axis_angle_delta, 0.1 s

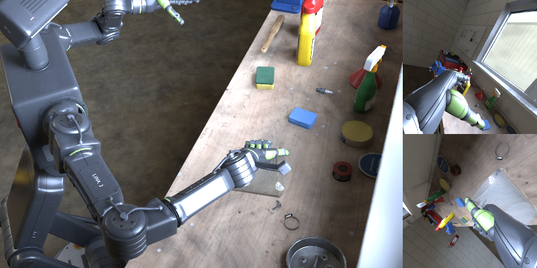R 525 -320 245, 59 79 17, 25 2 -97, 0, tips 65 95 80, 23 46 57, 5 44 53, -12 43 53, -29 47 63. L 492 126 381, 65 -66 -37, -75 -63 -20, 96, tips 15 12 123, 21 -106 124, 4 -106 125, -13 -107 122, -28 -104 102. Camera 54 -1158 1202, 23 67 -71, 92 -38 -6

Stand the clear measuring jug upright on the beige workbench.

right position: -1.1 0.1 0.0; rotation: -0.69 -0.71 0.11 9.5; thumb: -0.1 0.0 0.0; index: 0.0 0.1 -0.1; middle: 0.0 0.2 0.0; ring: 0.0 0.1 -0.1; little: 0.0 0.0 0.0
left position: 0.0 0.0 0.0; rotation: -0.74 -0.66 0.11 0.1
